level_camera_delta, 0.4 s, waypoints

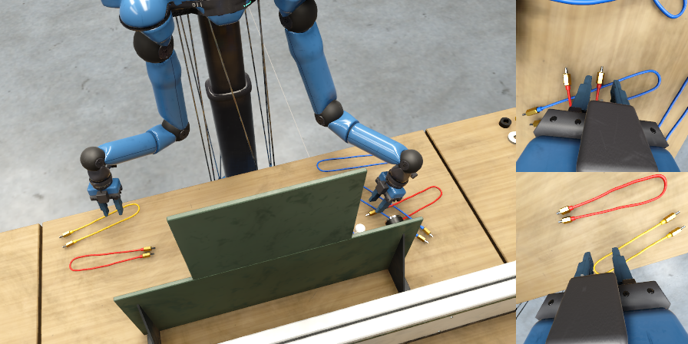R -562 1340 795, 2 97 -26, -100 0 -7, 38. L 330 1413 834, -34 93 -12, -33 0 95, 37. Base. Camera 1473, -5 82 57, 100 6 0

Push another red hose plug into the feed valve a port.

R500500500 L492524494500502500488 B500500500
